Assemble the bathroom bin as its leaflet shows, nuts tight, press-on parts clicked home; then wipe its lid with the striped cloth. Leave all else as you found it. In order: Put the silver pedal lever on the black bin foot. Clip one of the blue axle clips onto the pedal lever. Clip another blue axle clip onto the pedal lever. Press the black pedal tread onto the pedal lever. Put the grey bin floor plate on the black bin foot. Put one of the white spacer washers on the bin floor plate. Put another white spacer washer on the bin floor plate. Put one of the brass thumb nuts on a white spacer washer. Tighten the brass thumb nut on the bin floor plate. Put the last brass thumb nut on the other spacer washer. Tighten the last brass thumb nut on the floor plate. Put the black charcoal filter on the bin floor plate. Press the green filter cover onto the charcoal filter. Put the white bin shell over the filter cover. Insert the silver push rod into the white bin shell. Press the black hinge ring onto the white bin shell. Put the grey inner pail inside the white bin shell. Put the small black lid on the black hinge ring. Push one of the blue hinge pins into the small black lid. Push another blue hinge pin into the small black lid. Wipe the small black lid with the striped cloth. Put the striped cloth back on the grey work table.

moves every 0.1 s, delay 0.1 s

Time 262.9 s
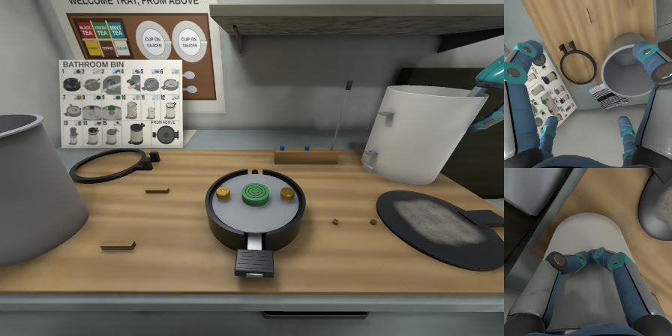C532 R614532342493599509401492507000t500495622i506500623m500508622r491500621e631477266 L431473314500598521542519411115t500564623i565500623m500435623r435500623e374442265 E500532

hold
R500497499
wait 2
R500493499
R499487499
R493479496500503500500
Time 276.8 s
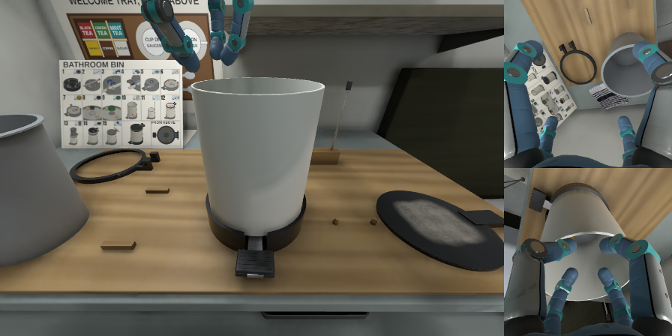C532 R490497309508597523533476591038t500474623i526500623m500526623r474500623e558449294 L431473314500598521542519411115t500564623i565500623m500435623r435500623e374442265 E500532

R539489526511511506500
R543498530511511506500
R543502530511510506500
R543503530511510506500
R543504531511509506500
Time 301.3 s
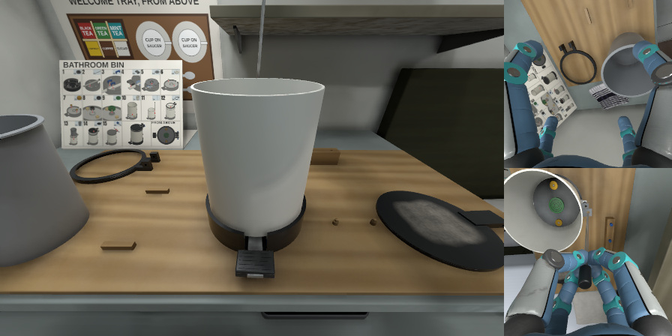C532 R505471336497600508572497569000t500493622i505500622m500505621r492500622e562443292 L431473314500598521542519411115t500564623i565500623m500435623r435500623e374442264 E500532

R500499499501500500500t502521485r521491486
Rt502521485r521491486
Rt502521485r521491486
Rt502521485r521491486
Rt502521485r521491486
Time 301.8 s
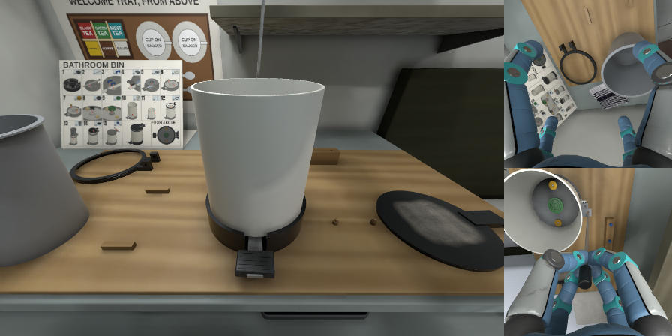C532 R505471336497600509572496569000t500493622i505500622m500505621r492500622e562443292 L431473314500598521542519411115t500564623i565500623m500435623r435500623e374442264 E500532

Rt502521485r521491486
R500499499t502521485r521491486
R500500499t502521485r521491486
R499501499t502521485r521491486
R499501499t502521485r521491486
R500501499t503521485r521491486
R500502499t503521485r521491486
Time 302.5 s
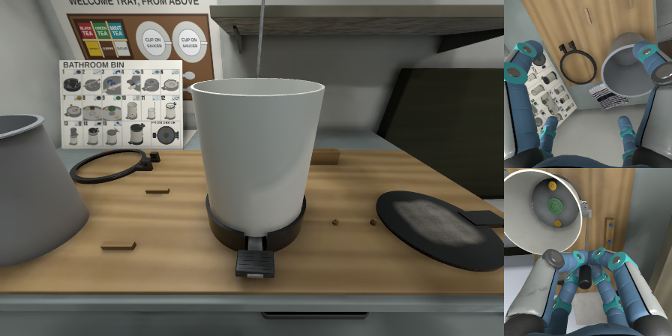C532 R505473336497600509572496569000t500493622i505500622m500505621r492500622e562443293 L431473314500598521542519411115t500564623i565500623m500435623r435500623e374442264 E500532

R500502499t503521485r521491486
R500502499t503521485r521491486
R500502499t503521485r521491486
R500503499t503521485r521491486
R500502499t503521485r521491486
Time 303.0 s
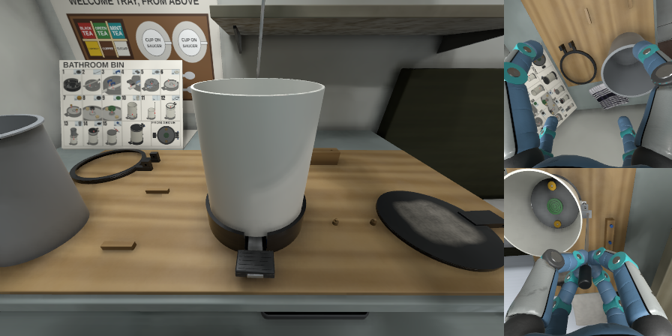C532 R504475336496600509572496569000t500493622i505500622m500505621r492500622e563445293 L431473314500598521542519411115t500564623i565500623m500435623r435500623e374442264 E500532

R500501499t503521485r521491486
Rt503521485r521491486
Rt503521485r521491486
R500498499t503521485r521491486
Rt503521485r521491486
Rt503521485r521491486
R500500499t503521485r521491486
R500503499t503521485r521491486e501499500
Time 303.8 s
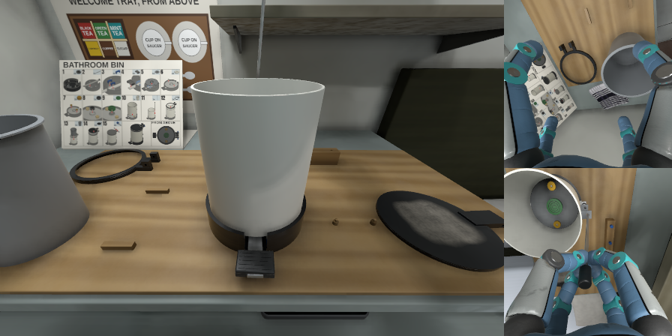C532 R504475337497600509572496569000t500493622i505500622m500505621r492500622e563445293 L431473314500598521542519411115t500564623i565500623m500435623r435500623e374442264 E500532

R500507500t503521485r521491486
R499510501499500500500t503521485r521491486
R498513502t503521485r521491486
R497515503498500499500t503521485r521491486
R497516503498500498500t503521485r521491486
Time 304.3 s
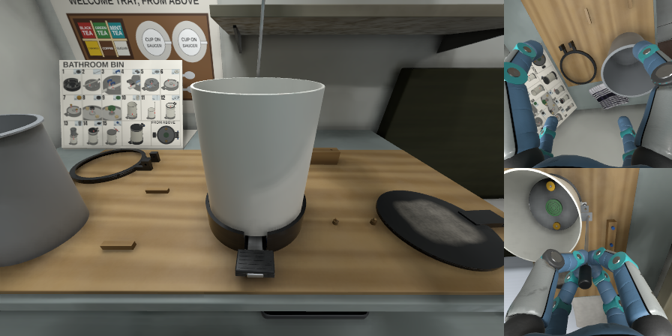C532 R504481338497600507572497569000t500493622i505500622m500505621r492500622e562448294 L431473314500598521542519411115t500564623i565500623m500435623r435500623e374442264 E500532

R497516503498500498500t503521485r521491486
R497515504497500498500t503521485r521491486
R497515504497500497500t503521485r521491486
R496514503497500497500t503521485r521491486
R497512502497500498500t503521485r521491486
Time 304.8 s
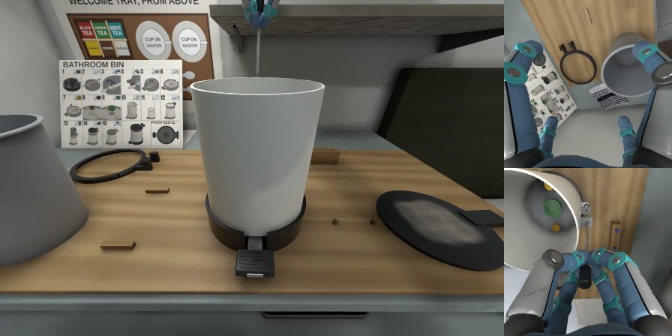C532 R502491340502600501572498569000t500493622i505500622m500505621r492500622e555452294 L431473314500598521542519411115t500564623i565500623m500435623r435500623e374442264 E500532

R499510501t503521485r521491486
R500508500t503521485r521491486
R500505500t503521485r521491486
R499502499t503521485r521491486
Rt503521485r521491486
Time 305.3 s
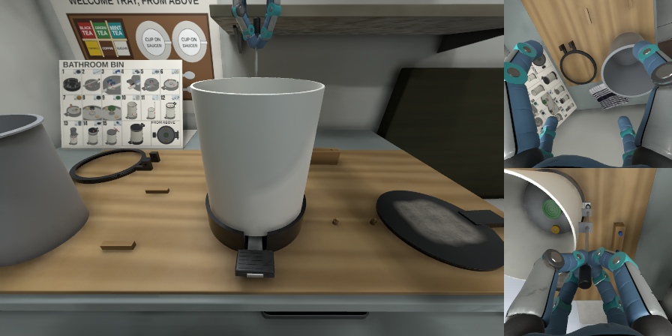C532 R502496341503600500572498570000t500493622i505500622m500505621r492500622e554455295 L431473314500598521542519411115t500564623i565500623m500435623r435500623e374442264 E500532

Rt503521485r521491486
Rt503521485r521491486
Rt503521485r521491486
Rt503521485r521491486
R501498499499500499500t503521485r521491486
R501499500t503521485r521491486
Rt503521485r521491486
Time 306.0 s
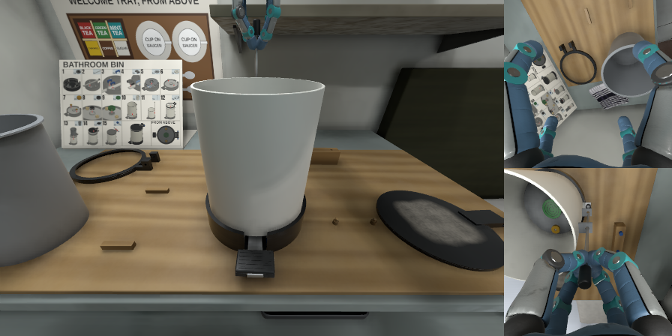C532 R502496341504600499572498570000t500493622i505500622m500505621r492500622e553455294 L431473314500598521542519411115t500564623i565500623m500435623r435500623e374442264 E500532

R499500499t503521485r521491486
R499501499t503521485r521491486
R500501499t503521485r521491486
R500501499499500500500t503521485r521491486
R500501499t503521485r521491486
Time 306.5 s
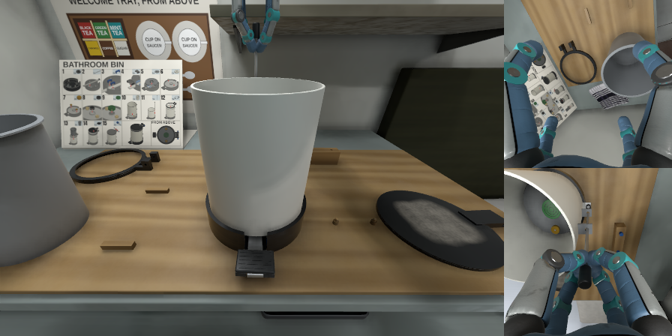C532 R502497341504600498572499570000t500493622i505500622m500505621r492500622e552455294 L431473314500598521542519411115t500564623i565500623m500435623r435500623e374442264 E500532

R500501499t503521485r521491486
R500502499t503521485r521491486
R500502499t503521485r521491486
R500502499t503521485r521491486
R500503499t503521485r521491486
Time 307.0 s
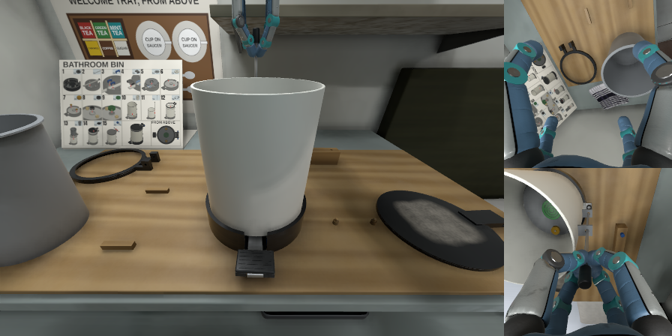C532 R501499341504600498572499570000t500493622i505500622m500505621r492500622e552457295 L431473314500598521542519411115t500564623i565500623m500435623r435500623e374442264 E500532

R500503499t503521485r521491486
R500501499t503521485r520491486
R500500499t503521485r520491486
Rt503521485r521491486
Rt503521485r520491486
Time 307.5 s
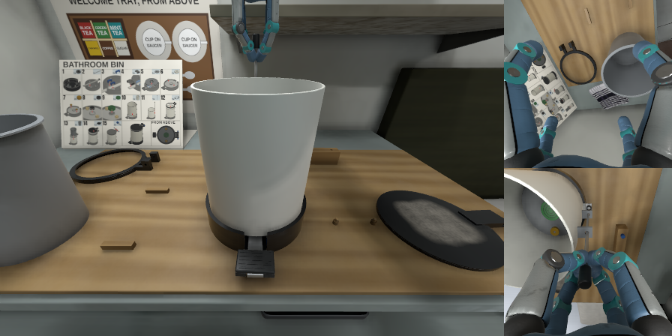C532 R501500341504600498572499570000t500493622i505500622m500505621r492500622e553457295 L431473314500598521542519411115t500564623i565500623m500435623r435500623e374442264 E500532

Rt503521485r520491486
Rt503521485r520491486
Rt503521485r520491486
R500501499t503521485r520491486
R500504499t503521485r520491486
R500508499t503521485r520491486
R500510499t503521485r520491486
R500509499t503521485r520491486
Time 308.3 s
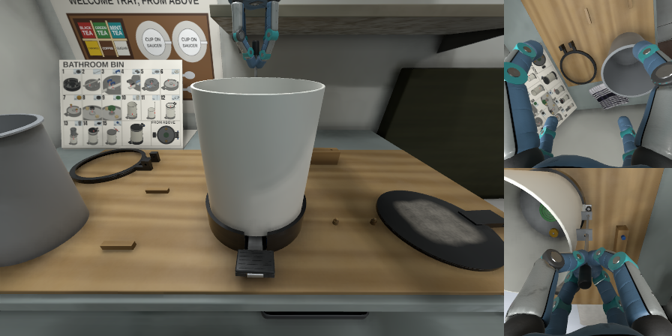C532 R501504341504600498572499570000t500493622i505500622m500505621r492500622e553459295 L431473314500598521542519411115t500564623i565500623m500435623r435500623e374442264 E500532

R500506499t503521485r520491486
Rt503521485r520491486
Rt503521485r520491486
Rt503521485r520491486
Rt503521485r520491486
R500499499t502516490i479500485m500479485r516496490
Rt501506497i492500496m500492496r506497497
